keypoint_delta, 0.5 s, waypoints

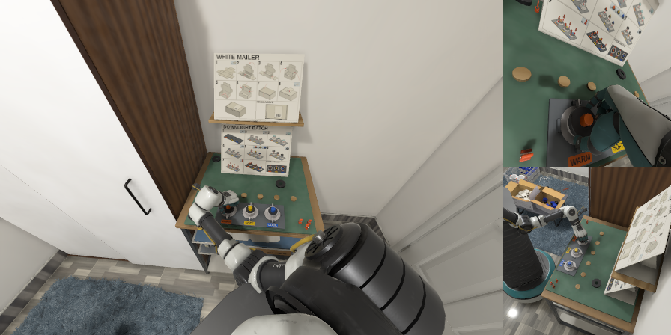R -114 702 486, 0 100 0, 59 0 80, 34, tips 15 12 124, 16 80 125, 7 43 71, -10 40 63, -21 39 56. Base. Head -43 42. Camera 754, 0 67 74, 100 0 0

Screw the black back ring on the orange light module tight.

R499500500500500524504499475t502528495i502473494m500500494r500501494l500501496 B500500500
